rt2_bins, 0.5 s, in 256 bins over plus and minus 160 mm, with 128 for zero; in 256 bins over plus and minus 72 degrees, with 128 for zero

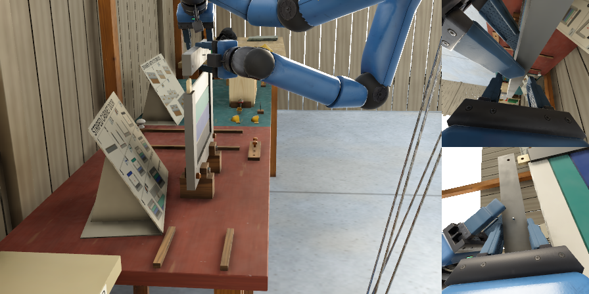R 602 -236 378, 70 -71 0, 0 1 -100, 49. L 613 -282 405, 0 -58 -81, 100 0 0, 50. Base. Camera 431 1147 555, 8 -95 -30, -100 -8 -1

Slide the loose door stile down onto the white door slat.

0 128 128 128 128 128 128 148 128 128 126 129 128 128 255 128 128 128
